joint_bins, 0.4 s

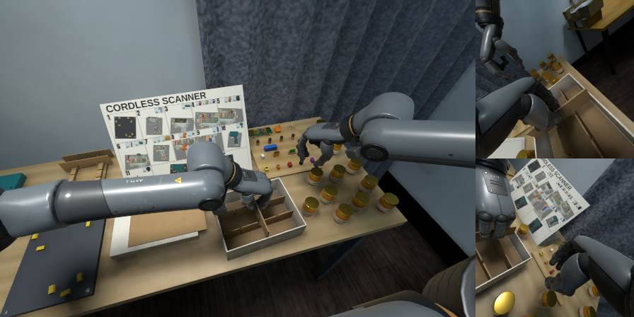R joints 89 113 -110 138 76 -29 18, 472 -306 169, 1 0 -100, 87 49 0, 24, tips 17 26 123, 25 67 124, 6 67 125, -13 40 66. L joints 65 38 -79 117 66 -44 6, 405 -135 95, -2 -6 -100, -4 100 -6, 0, tips 17 -39 123, 24 -54 124, 6 -53 124, -14 -42 56. Torso joints 657. Base. Camera 127 -18 611, 66 -15 -74, -22 -97 0

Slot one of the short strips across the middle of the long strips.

128 128 128 128 128 128 128 64 128 128 128 128 128 128 128 128 128 128 128 128 127 126 127 124 130 129 125 1 128 128 128 128 128 128 128 128 128 128 128 128 128 128 128 128
